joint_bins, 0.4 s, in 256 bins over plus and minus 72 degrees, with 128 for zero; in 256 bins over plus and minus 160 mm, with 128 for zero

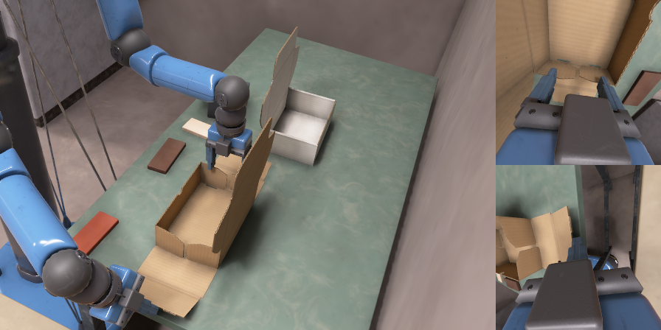R joints 27 1 85 33 -77 -29, 485 -288 33, 39 40 -83, 4 -91 -42, 0. L joints -16 10 91 -1 -99 -75, 483 101 85, 2 1 -100, -100 1 -2, 80. Torso joints 774. Base. Camera 777 -708 888, -21 71 -67, 92 37 9

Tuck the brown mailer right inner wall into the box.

122 119 144 136 135 140 46 128 128 128 128 128 128 218 128 128 128 128
